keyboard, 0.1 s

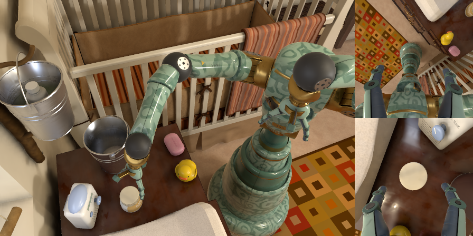R -133 770 340, -20 96 -21, -71 0 70, 82, tips 0 -47 96, 0 46 97. L 236 503 357, 0 100 0, -89 0 46, 83, tips 0 50 96, 0 -49 97. Camera 868, 0 79 61, 100 0 0

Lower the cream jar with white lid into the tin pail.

R> a1 f3 x5 thumb 0 4 0 index 0 -6 0
